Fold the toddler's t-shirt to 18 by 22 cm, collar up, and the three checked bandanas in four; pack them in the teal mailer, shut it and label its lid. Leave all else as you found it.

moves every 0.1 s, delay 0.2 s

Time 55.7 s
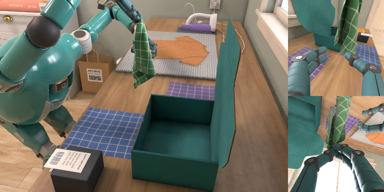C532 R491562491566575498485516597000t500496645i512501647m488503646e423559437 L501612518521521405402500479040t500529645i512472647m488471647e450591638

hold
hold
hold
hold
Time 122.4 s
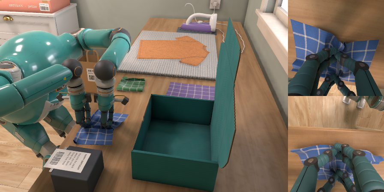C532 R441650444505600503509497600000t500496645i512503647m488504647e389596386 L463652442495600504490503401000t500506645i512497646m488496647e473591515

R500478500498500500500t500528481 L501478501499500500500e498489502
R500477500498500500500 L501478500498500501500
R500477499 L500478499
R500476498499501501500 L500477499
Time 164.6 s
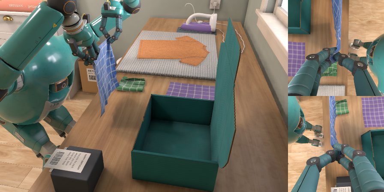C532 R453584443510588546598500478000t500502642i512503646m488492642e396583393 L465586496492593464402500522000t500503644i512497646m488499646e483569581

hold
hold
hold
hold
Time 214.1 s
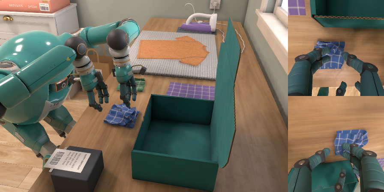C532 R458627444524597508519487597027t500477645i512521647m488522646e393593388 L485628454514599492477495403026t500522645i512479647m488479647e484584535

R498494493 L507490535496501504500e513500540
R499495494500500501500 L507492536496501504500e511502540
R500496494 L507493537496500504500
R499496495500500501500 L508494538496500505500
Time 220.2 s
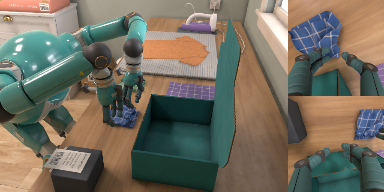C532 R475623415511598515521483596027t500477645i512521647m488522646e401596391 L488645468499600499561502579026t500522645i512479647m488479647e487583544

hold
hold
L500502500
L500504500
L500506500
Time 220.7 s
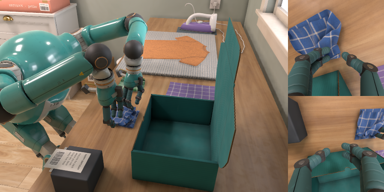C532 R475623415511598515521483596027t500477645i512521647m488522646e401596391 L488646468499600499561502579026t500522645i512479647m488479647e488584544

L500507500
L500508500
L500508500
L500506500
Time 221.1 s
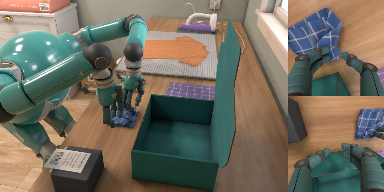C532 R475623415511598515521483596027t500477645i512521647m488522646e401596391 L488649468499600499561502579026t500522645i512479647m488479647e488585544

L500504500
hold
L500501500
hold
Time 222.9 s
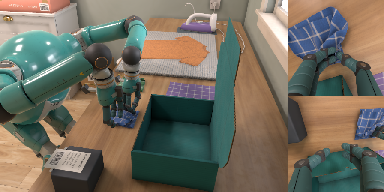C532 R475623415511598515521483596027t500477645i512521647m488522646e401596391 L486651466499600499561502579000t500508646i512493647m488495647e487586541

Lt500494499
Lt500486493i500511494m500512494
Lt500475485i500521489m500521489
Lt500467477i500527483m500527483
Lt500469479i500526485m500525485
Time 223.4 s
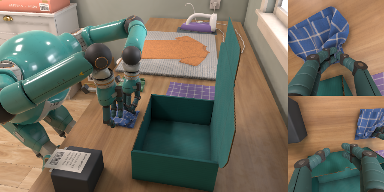C532 R475623415511598515521483596027t500477645i512521647m488522646e401596391 L486651466499600499561502579000t500506646i512496648m488498647e487586541

Lt500471480
Li500523486
hold
L499497499501501499500
L498493499
L496488498502502498500
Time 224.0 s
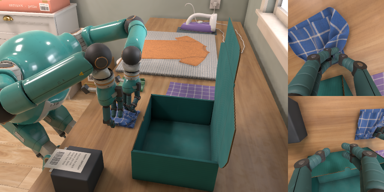C532 R475623415511598515521483596027t500477645i512521647m488522646e401596391 L486650466499600499561502579000t500503645i512499646m488500646e487586541

L494486497503503497500
L491485495503505496500
L488486494503506495500
L485488493504506495500e487487486
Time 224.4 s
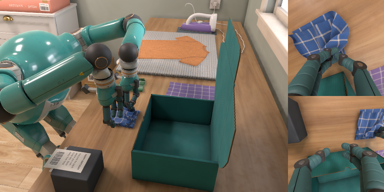C532 R475623415511598515521483596027t500477645i512521647m488522646e401596391 L484645465503600502564496577000t500503645i512499646m488500646e485582538

Re498497500 L483490492504507495500
L483495491504507496500m500523486
L483499490504506496500
L482503489504506495500
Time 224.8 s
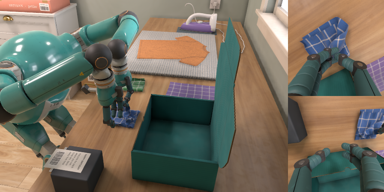C532 R475623414511598515521483596027t500477645i512521647m488522646e401595391 L478640462510599507571487569000t500502644i512499646m488500646e479577531

L482505489504506495500
L483508490504506496500
L485509491504506496500
L487510492504506496500
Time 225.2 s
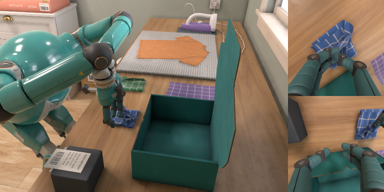C532 R475623415511598515521483596027t500477645i512521647m488522646e401595391 L470642457518598512576478562000t500502644i512499646m488500646e473577523

L488511493504505496500
L491510495503503497500
L494508496501502498500
L497505498
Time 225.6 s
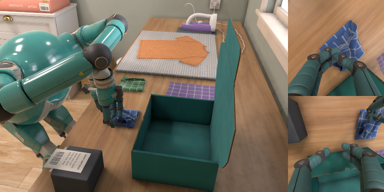C532 R475623415511598515521483596027t500477645i512521647m488522646e401595391 L465646454525595517579470554000t500502644i512499646m488500646e468579516

L499502500500501500500
hold
hold
L499500498501499501500
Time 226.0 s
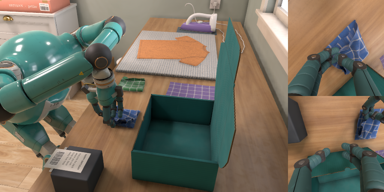C532 R475623415511598515521483596027t500477645i512521647m488522646e401595391 L464648453526595517579469552000t500502644i512499646m488500646e468580515

L499500497501498501500
L498501495501497501500
L498502494501496501500
L498502493502495501500
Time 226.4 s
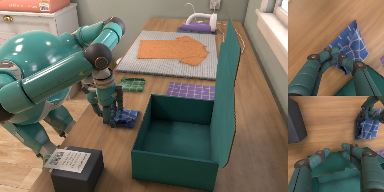C532 R475623415511598515521483596027t500477645i512521647m488522646e401595391 L463648453525595518579469554000t500502644i512499646m488500646e467581513

L498501493502495501500
L498501494501496501500
L499501496501497501500
hold
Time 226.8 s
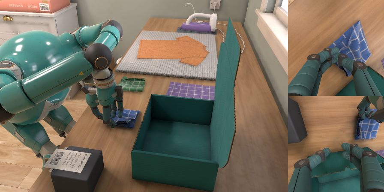C532 R475623415511598515521483596027t500477645i512521647m488522646e401595391 L462648450522595522575469558000t500502644i512499646m488500646e464583509

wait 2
Lt500477484i500519488m500519488
L499500499t500493494i500504495m500504495
L498500497t500512500i500487500m500486500
L496500496t500520502i500483501m500480501
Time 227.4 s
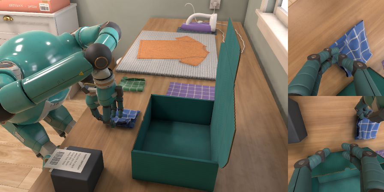C532 R475623415511598515521483596027t500477645i512521647m488522646e401595391 L462649449521595523574469559000t500502644i512499646m488500646e463584509

L496500496t500523503i500479502m500479502
L496500496t500515502m500486501
L495500495t500504500i500495500m500495500
L494500494t500499500m500499500
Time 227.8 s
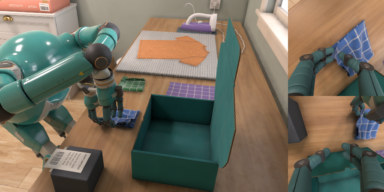C532 R475623415511598515521483596027t500477645i512521647m488522646e401595391 L461649447521595523574469560022t500520645i512482646m488482647e461584507

L494499494m500501500
L495498494i500501500
L495496495m500501500
L496492496
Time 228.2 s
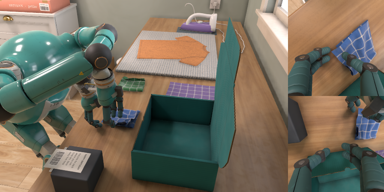C532 R475623415511598515521483596027t500477645i512521647m488522646e401595391 L458648445521595523574469560025t500522645i512479646m488479647e458585505

L497486497
L498482498
L499488499
L500496500
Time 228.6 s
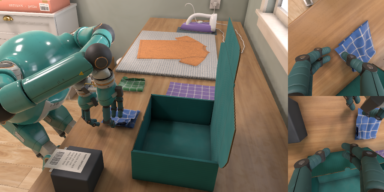C532 R475623415511598515521483596027t500477645i512521647m488522646e401595391 L457644443521595523574469560025t500521645i512480646m488480647e456583504

hold
hold
L501495502499503501500
L502490505498506502500
R500500500 L504483508497510504500
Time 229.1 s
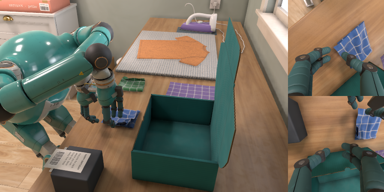C532 R475623415511598515521483596027t500477645i512521647m488522646e401595391 L457642443521595523575469559024t500521645i512480646m488480647e456582505

L505480510496513505500
L507479513495515506500
L507481515496516506500
L508485516497517505500
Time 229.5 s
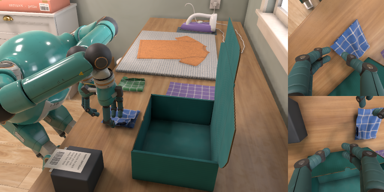C532 R475623415511598515521483596027t500477645i512521647m488522646e401595391 L458634447518597515585477547024t500521645i512480646m488480647e464576513

L508488517497518504500
L509490517497519503500
L510491517498519502500
L510492518498518502500
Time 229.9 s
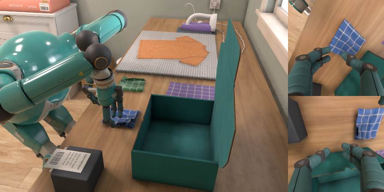C532 R475623415511598515521483596027t500477645i512521647m488522646e401595391 L462628454514599506596485524024t500521645i512480646m488480647e472574525

L510492519498518502500
L511493520498518502500
L511494520498518502500
L512494520498518502500
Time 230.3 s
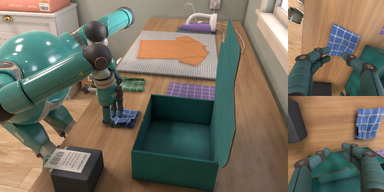C532 R475623415511598515521483596027t500477645i512521647m488522646e401595391 L466624461512599499599488497024t500521645i512480646m488480647e480574536

L512494520498518502500
L513495521498518502500e511503529
L514496522498519502500
L514497523498519502500
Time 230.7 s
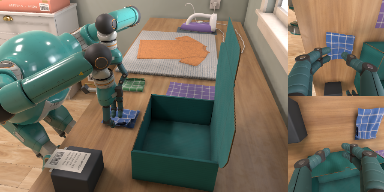C532 R475623415511598515521483596027t500477645i512521647m488522646e401595391 L471622470507599493595491470024t500521645i512480646m488480647e485575548

L514497524498518502500
L514498523498517502500
L513499520498515502500
L510500516499512502500
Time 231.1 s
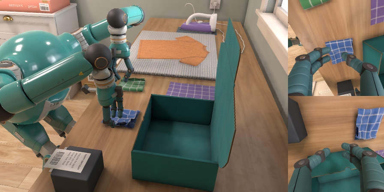C532 R475623415511598515521483596027t500477645i512521647m488522646e401595391 L477620480502599488584492446024t500521645i512480646m488480647e489579561

L507500511499509501500
L504500506
hold
hold
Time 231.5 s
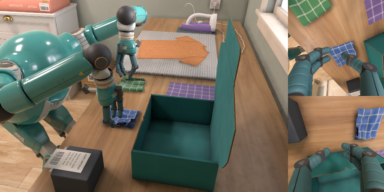C532 R475623415511598515521483596027t500477645i512521647m488522646e401595391 L481620486497599486574492433024t500521645i512480646m488480647e491582567

hold
R501499502500500501500t500496500i500505500m500504500 L502500500501503500500t500505500i500495500m500495500
R502498505499501501500 L505499501501507500500
R503497508499502501500i500504500 L508500502501510499500
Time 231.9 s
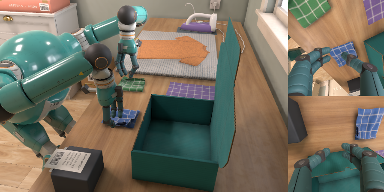C532 R475623415510598515521483596028t500477645i512522647m488522646e401594391 L481620486497599487573493432026t500522645i512479646m488479647e491582566

R503496511499502501500 L510500502501513499500
R504495512498502502500 L511500502501516499500
R505495513498503502500 L512500502501517498500
R506495514498503501500 L513500502501517498500
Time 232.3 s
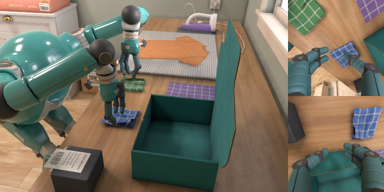C532 R476621419509599512524486596035t500474645i512525647m488525646e405593393 L485620487496599489558493419034t500526645i512475646m488475647e491583566

R505495513498503501500 L513500502501518498500
R505494513498503502500e509490509 L513500502501518498500
R505494513498503502500e508486510 L513500502501517498500
R505494514498503502500e508489510 L513500502501517498500e500500497
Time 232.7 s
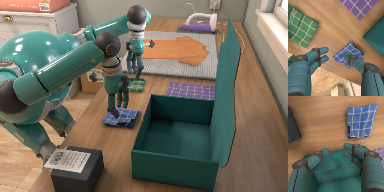C532 R478619425507599509529489595035t500473645i512526647m488526646e409591397 L491620488496600492534494406034t500526645i512475646m488475647e492585565

R504495514498503502500e509492509 L513500503502517498500e499499498
R504495514498503501500e508490510 L513500503501517498500e500499498
R505495513498503501500e507488511 L512501502501518499500e499496499
R505494513498503502500e508489512 L512500502501518498500e498493499
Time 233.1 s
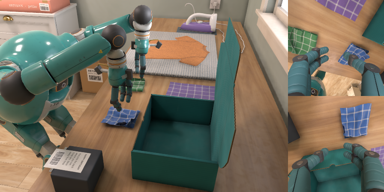C532 R480616431505600506533493594035t500473645i512526647m488526646e413586401 L497620489497600495509495401034t500526645i512475646m488475647e492585564

R505494513499503502500 L512499502501517498500e499497498
R505495513499503502500 L513500502501517498500e500500497
R505495513498503501500 L513500502501517498500e500500497
R504496513498503501500 L512500502501516498500e499498498
